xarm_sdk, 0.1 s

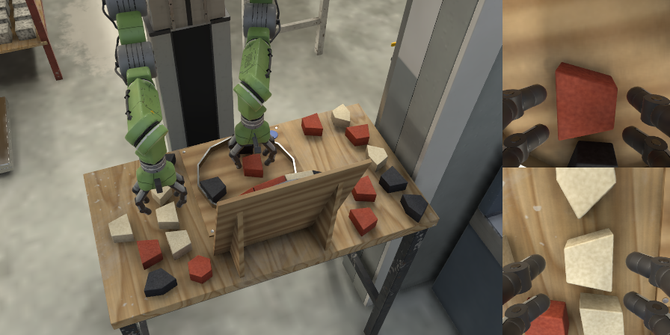R 557 -249 84, 0 0 -100, 6 100 0, 63, tips 18 -39 146, 18 39 146, -18 39 146, -18 -40 146. L 473 26 56, -1 0 -100, -20 -98 0, 63, tips 18 40 147, 18 -39 146, -18 -39 146, -18 40 146. Base. Camera 1368 -289 1161, -60 21 -77, 33 94 0
right.set_servo_cartesian([556.6, -249.2, 84.2, 179.9, 0.2, 176.3])
right.set_gripper_position(423)
right.move_thumb(18.4, -39.4, 146.3)
right.move_index(18.4, 39.4, 146.3)
right.move_middle(-18.4, 39.3, 146.4)
right.move_ring(-18.4, -39.6, 146.3)
left.set_servo_cartesian([473.2, 25.7, 55.6, 179.9, 0.3, -11.7])
left.set_gripper_position(424)
left.move_thumb(18.4, 39.5, 146.5)
left.move_index(18.4, -39.4, 146.4)
left.move_middle(-18.4, -39.3, 146.3)
left.move_ring(-18.4, 39.5, 146.3)
base.move(0.0, 0.0, 0.0)

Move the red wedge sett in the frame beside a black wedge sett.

right.set_servo_cartesian([556.7, -249.1, 84.2, 179.9, 0.2, 176.3])
right.set_gripper_position(424)
right.move_thumb(18.4, -39.6, 146.3)
right.move_index(18.4, 40.0, 146.3)
right.move_middle(-18.4, 39.9, 146.4)
right.move_ring(-18.4, -40.3, 146.4)
left.set_servo_cartesian([473.4, 25.5, 43.9, 179.8, 0.1, -11.7])
left.set_gripper_position(427)
left.move_thumb(18.4, 40.4, 146.5)
left.move_index(18.4, -39.7, 146.4)
left.move_middle(-18.4, -39.6, 146.3)
left.move_ring(-18.4, 40.5, 146.3)
